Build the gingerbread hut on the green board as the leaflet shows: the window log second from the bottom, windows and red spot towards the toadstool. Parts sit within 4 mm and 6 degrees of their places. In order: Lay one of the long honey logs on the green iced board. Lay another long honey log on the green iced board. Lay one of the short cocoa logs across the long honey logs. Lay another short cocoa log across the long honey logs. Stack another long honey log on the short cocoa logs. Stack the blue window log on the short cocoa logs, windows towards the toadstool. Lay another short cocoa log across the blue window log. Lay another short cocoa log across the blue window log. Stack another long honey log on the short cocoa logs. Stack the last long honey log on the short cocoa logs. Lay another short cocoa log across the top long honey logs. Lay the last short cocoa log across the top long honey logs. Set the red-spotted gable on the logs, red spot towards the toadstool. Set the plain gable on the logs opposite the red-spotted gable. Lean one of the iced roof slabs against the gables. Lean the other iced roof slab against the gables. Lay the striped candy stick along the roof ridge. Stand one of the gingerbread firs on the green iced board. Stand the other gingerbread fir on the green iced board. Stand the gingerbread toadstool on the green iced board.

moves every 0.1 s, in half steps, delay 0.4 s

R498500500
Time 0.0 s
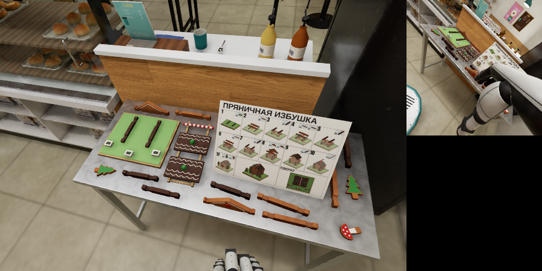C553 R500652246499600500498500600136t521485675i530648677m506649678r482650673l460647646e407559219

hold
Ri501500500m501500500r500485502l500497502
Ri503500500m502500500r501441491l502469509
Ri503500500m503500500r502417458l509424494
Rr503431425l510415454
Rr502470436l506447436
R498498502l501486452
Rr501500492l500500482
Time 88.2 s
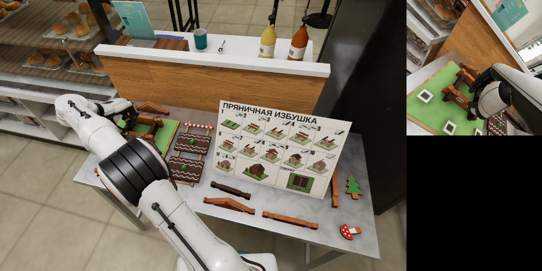C553 R404682400518598499523497597024t521544676i533589678m509590678r486557594l470555585e461591296

Rt503575439i499549471m496578463r491638519l469607533
Rt486548460i499520483r495603475l478603493
Rt489519484i500507492m499510491r500530484l493546485
Rt496500502i501500500m500487511r500502498l500512491
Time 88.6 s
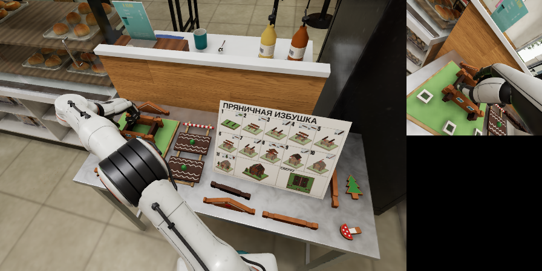C553 R404682400517598499523496597053t588585656i538664669m509657683r483574649l472559614e461591296

Rt495488515i503488511m500429531r502459523l502489508
Rt484479522i503469524m501365499r507390510l510442517
Rt471473521i503464524m502368432r510365452l523394487
R502496498502500500500t472480512m501426412r507409416l523407443
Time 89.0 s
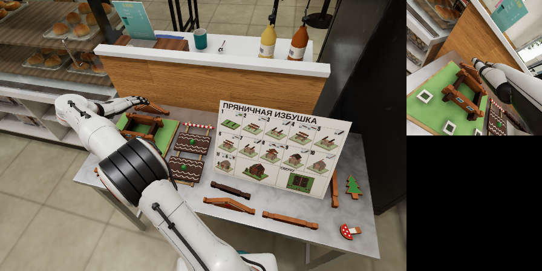C553 R404682400517598500523496597039t584645607i537700642m506711652r476696648l442664631e461591296

R502496498i500486507r503473430l522457436
Rt491496501l507495464
Rt498497500m500501496l499500488
R506496498t499497500r500501498l499500495
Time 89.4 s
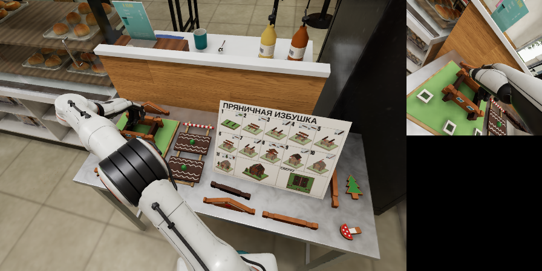C553 R404682400518598499523497597000t559620632i541665668m507559624r485560632l453571634e461591296

R518488500498500502500l500500497
R536480504t500499500l501501498
R562484507496502504500t499500500
R584490507492504506500
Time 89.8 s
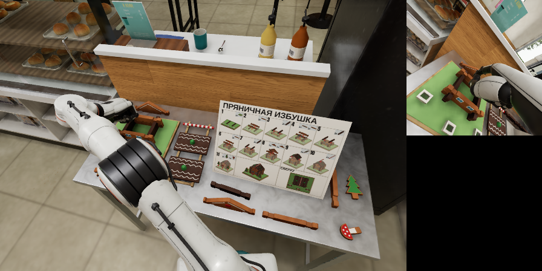C553 R404682400518598500523496597000t547613634i541656672m507557591r486553585l469553580e461591296

R602492511488506508500
R610492512488508508500
R614494514486508508500
R614494512486506510500
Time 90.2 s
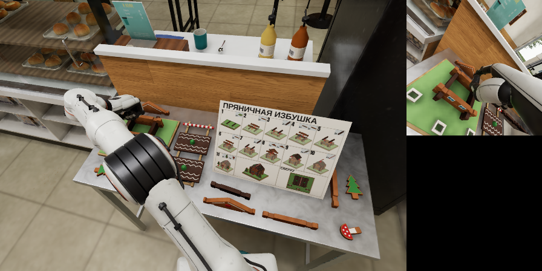C553 R414679401516599497524499597000t547611634i541656672m507557591r486554584l469553578e466586295

R614494512486506510500
R612494510486508508500
R612496508486508508500
R612498506488506508500
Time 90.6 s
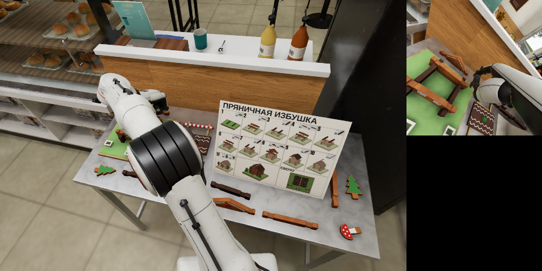C553 R437678404509599487528510595000t546611634i541656672m507557591r486554584l469553578e478579295

R616498504488506510500
R616500500486508510500
R616502496486508508500
R614504494486506508500
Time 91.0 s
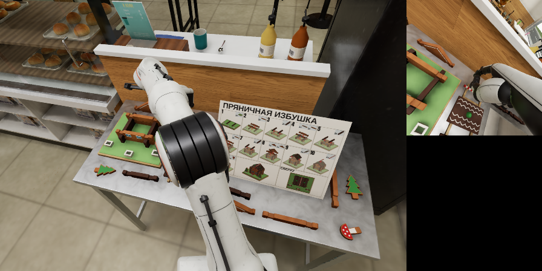C553 R461678406501597476532522592000t546611634i541656672m507557591r486554584l469553578e490576297

R612504488486506508500
R614506482486508508500
R612504474486508508500
R608504473486506508500
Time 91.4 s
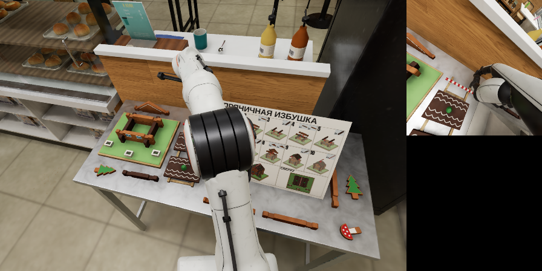C553 R485678406492594467534534588000t546611634i541656672m507557591r486554584l469553578e500575298

R610502468486506508500
R607500463486506510500
R607498459488506508500
R603498457488506508500
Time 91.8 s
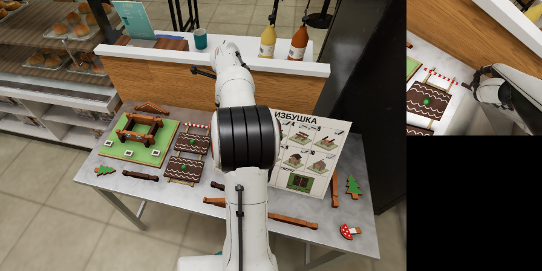C553 R509680401483589458536545582000t546611634i541656672m507557591r486554584l469553578e510575300

R601496453488506506500
R603496449490504504500
R597494449494502502500
R595494449
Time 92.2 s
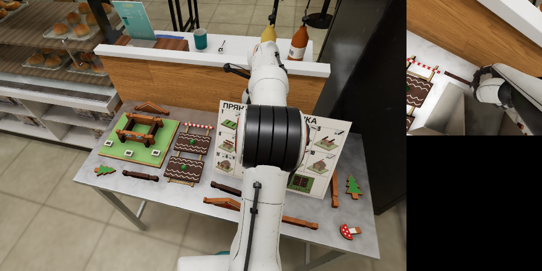C553 R532680393475583451536555575000t546611634i541656672m507557591r486554584l469553578e520576300

R587500453
R577506459
R554514471
R536522480
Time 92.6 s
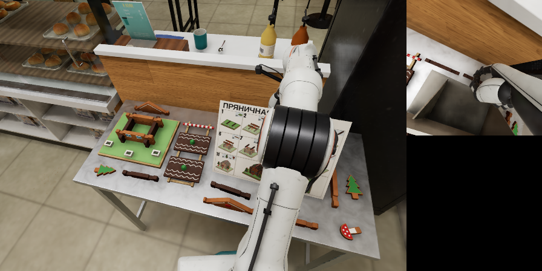C553 R553679382470579447536561571000t546611634i541656672m507557591r486554584l469553578e529576298

R516526488
R506522494
hold
R498502498
